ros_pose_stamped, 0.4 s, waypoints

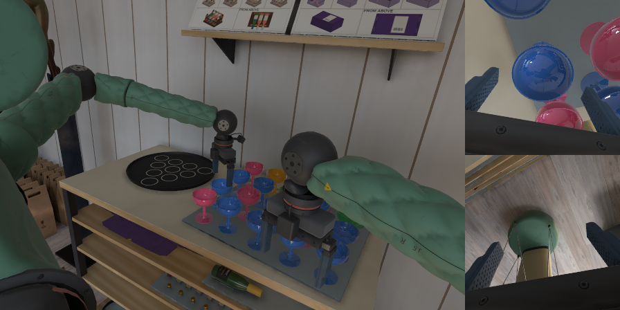R 482 -205 234, 0 0 -100, 0 -100 0, 110. L 774 276 139, 0 0 -100, -32 -95 0, 110. Base. Camera 81 -407 611, 68 63 -37, 69 -72 6
right_pose: {position: {x: 0.4825, y: -0.2046, z: 0.2341}, orientation: {x: 1.000, y: 0.000, z: -0.001, w: 0.001}}
right_gripper: {position: 0.1100}
left_pose: {position: {x: 0.7742, y: 0.2764, z: 0.1385}, orientation: {x: 0.987, y: -0.162, z: 0.000, w: 0.000}}
left_gripper: {position: 0.1100}
base: {forward: 0.0000, left: 0.0000, turn_left: 0.000}

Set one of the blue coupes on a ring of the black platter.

right_pose: {position: {x: 0.4826, y: -0.2046, z: 0.2346}, orientation: {x: 1.000, y: 0.000, z: -0.001, w: 0.001}}
left_pose: {position: {x: 0.7749, y: 0.2768, z: 0.1118}, orientation: {x: 0.987, y: -0.162, z: 0.000, w: 0.000}}
left_gripper: {position: 0.1060}
base: {forward: -0.0001, left: 0.0000, turn_left: 0.000}
